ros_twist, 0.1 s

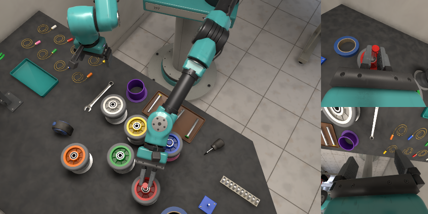R 671 -250 216, 0 0 -100, 0 -100 0, 94. L 1034 46 150, 94 1 -35, 1 -100 0, 17. Camera 1170 122 1032, -41 -10 -91, -26 97 1

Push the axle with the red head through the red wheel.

right_twist: {linear: {x: 0.000, y: 0.000, z: 0.000}, angular: {x: 0.00, y: 0.00, z: 0.00}}
right_gripper: {position: 0.094}
left_twist: {linear: {x: 0.005, y: 0.001, z: -0.003}, angular: {x: 0.00, y: 0.00, z: 0.00}}
left_gripper: {position: 0.014}
